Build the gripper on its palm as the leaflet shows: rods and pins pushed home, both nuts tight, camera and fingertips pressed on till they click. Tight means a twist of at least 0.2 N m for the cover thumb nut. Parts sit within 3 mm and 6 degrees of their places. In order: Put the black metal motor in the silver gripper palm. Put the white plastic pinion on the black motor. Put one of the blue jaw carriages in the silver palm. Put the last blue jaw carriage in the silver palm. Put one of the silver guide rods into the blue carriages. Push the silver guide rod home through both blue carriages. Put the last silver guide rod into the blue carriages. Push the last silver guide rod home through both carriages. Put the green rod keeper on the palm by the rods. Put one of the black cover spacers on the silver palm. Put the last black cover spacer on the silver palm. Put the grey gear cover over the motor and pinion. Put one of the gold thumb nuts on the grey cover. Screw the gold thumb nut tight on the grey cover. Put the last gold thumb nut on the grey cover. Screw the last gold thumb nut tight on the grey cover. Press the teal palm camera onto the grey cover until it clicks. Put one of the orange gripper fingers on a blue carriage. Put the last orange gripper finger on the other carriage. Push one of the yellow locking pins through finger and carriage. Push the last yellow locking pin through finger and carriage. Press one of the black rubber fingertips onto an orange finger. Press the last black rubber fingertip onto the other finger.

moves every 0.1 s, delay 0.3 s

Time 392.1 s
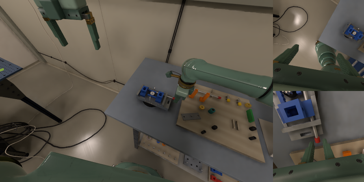C551 R558618323499600500544500590025e611552274 L456543328500600500598500480110e397500289

hold
hold
hold
R498499500
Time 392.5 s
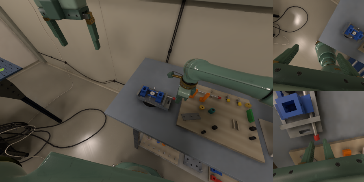C551 R560618323499600500544501590016e612552273 L456543328500600500598500480110e397500289

R494499502
R489499505
R485500506
R484500507
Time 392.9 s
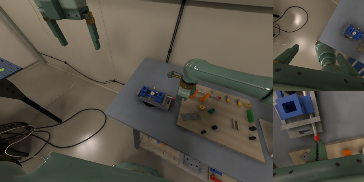C551 R559618323499600500544501590004e612552273 L456543328500600500598500480110e397500289

R487499506
R490499504
R494499502
R497500501
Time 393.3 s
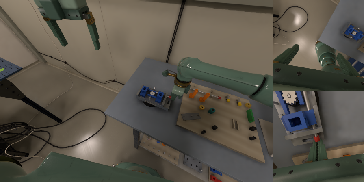C551 R554618325499600499544501590004e607552277 L456543328500600500598500480110e397500289

hold
R498500501
hold
hold
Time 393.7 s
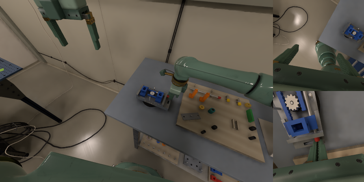C551 R551618327500600499544501590004e605552279 L456542328500600500598500480110e397500289

R500492500
R503483499
R509474499
R518470499
R533473501
R545478503500500500522
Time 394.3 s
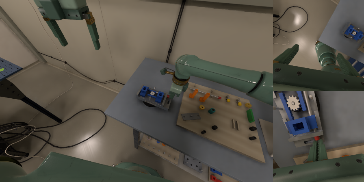C551 R552614326500600499544501590004e606550278 L456543328500600500598500480110e397500289

R552486504
R555491504
R555494504
R556496505
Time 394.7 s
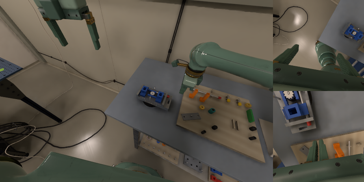C551 R562604327499600500544500590006e614544273 L456543328500600500598500480110e397500289

R556498505
R556499504
R556502504
R554507504
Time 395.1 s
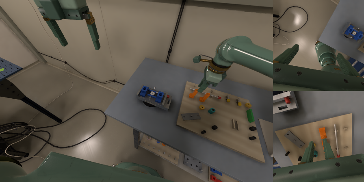C551 R588601329499600500544500590026e622543265 L456543328500600500598500480110e397500289

R544516503
R533524503500501499500
R517524502
R505520501
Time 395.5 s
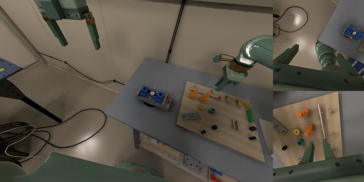C551 R612602331499600500544501590026e625545260 L456543328500600500598500480110e397500289

R499511500
hold
R499500500
hold
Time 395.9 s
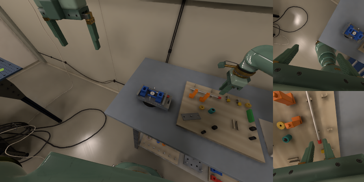C551 R621610332499600499544501590026e624550260 L456543328500600500598500480110e397500289

hold
hold
R500506499
R500514499500499500500
R500519500
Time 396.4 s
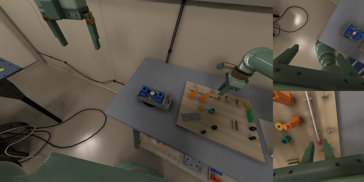C551 R621612332500600500544500590026e624550260 L456543328500600500598500480110e397500289

R500520500
R500517500
R500512499
R500506499
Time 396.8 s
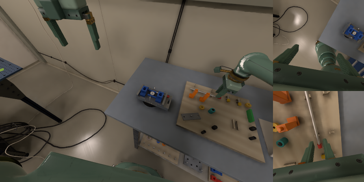C551 R621618332499600500544501590026e623553261 L456543328500600500598500480110e397500289

hold
hold
R500499500500500500475
hold
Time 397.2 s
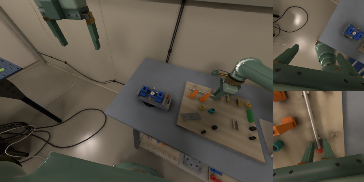C551 R621623332499600500544500590026e622555261 L456543328500600500598500480110e397500289

hold
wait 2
R500494499e502493499
R500488499
R500483499
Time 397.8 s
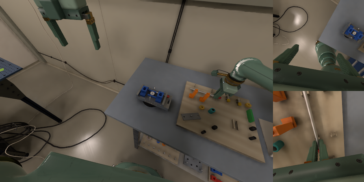C551 R621623332500600500544501590007e622555261 L456543328500600500598500480110e397500289

R500484499
R500489500
hold
hold
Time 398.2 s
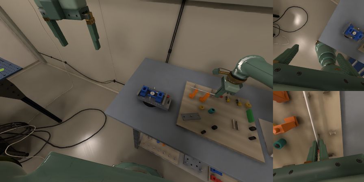C551 R621620332500600500544500590007e623552261 L456543328500600500598500480110e397500289

hold
R499491499
R497481499
R491469497
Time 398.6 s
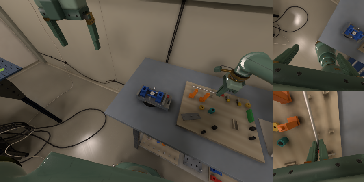C551 R621617332500600500544501590007e624551260 L456543328500600500598500480110e397500289

R481463495
R467470491
R455483488
R451495483
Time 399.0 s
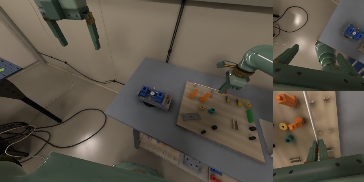C551 R619610332500600500544500590007e625548260 L456543328500600500598500480110e397500289

R451502478
R456507469
R460509462
R468511457
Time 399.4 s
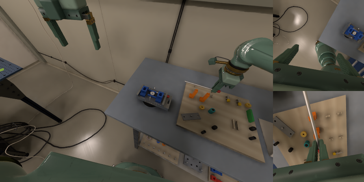C551 R600602326500600500544500590007e626544258 L456543328500600500598500480110e397500289

R473514455
R479522459
R483529467
R488527481
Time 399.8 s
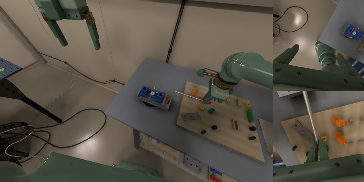C551 R586605312500600500544500590007e629545254 L456543328500600500598500480110e397500289

R492519493
R492509501
R491502503
R493499502
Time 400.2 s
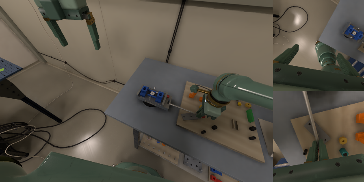C551 R578616299500600499544501590007e631550250 L456543328500600500598500480110e397500289

hold
hold
hold
R497499502
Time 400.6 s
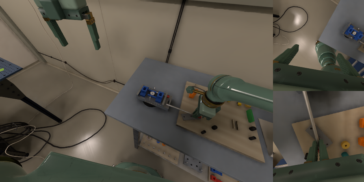C551 R575618300500600499544501590007e629551252 L456543328500600500598500480110e397500289

R494499503500501500500
R493500503
R494500503
R495499502
R495499502
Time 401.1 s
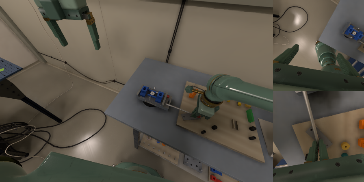C551 R574618300500600499544501590007e628551253 L456543328500600500598500480110e397500289

hold
R498499501
hold
hold
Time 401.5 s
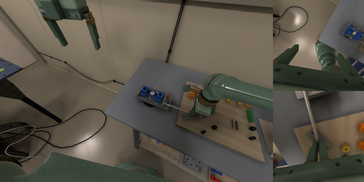C551 R572618301500600499544501590007e627552256 L456543328500600500598500480110e397500289

hold
R494500503
R488500505
R484499507
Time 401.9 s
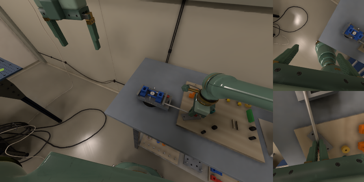C551 R571618302500600499544501590007e627552256 L456543328500600500598500480110e397500289

R483499508
R482499509
R482499509
R482499508
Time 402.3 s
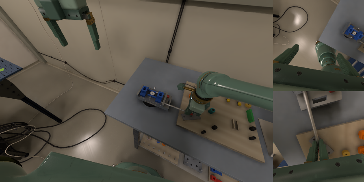C551 R566618304500600499544501590007e624552260 L456543328500600500598500480110e397500289

R481499508
R481499509
R482500509
R482500508
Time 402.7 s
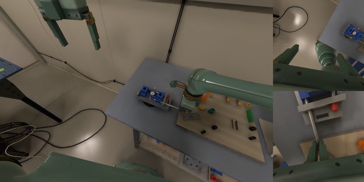C551 R559618308500600499544501590007e618553267 L456543328500600500598500480110e397500289

R483499508
R485499507
R487499506501500501500
R489499505
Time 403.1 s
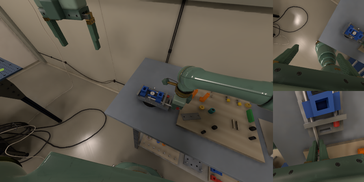C551 R551618312500600499544501590007e612553273 L456543328500600500598500480110e397500289

R490499504
hold
R498499501
hold
